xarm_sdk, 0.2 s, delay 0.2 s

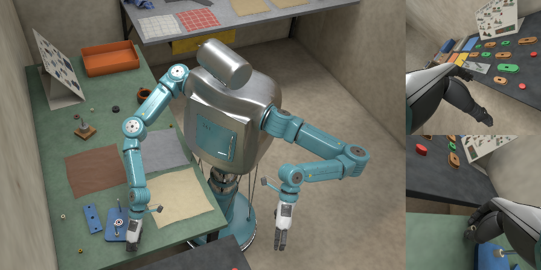R 625 -50 19, 0 1 -100, 96 27 0, 17, tips 16 31 124, 21 63 125, 4 63 125. L 400 430 282, 0 0 -100, -88 -47 0, 96, tips 15 12 123, 21 -106 124, 4 -106 125. Base. Camera 1139 559 1512, -58 -36 -73, -55 83 3
right.set_servo_cartesian([625.3, -50.0, 19.4, 179.7, -0.4, 105.8])
right.set_gripper_position(149)
right.move_thumb(15.7, 31.1, 124.2)
right.move_index(21.4, 62.9, 125.1)
right.move_middle(4.1, 62.9, 125.0)
left.set_servo_cartesian([400.3, 429.9, 282.3, -179.9, -0.1, -62.1])
left.set_gripper_position(850)
left.move_thumb(15.2, 12.0, 123.1)
left.move_index(21.2, -105.7, 124.2)
left.move_middle(4.1, -106.2, 125.3)
base.move(0.0, 0.0, 0.0)

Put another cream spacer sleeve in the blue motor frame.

right.set_servo_cartesian([625.3, -49.9, 19.5, 179.7, -0.3, 105.8])
right.set_gripper_position(50)
right.move_thumb(15.0, 36.7, 124.3)
right.move_index(21.4, 56.6, 125.2)
right.move_middle(4.1, 55.6, 125.0)
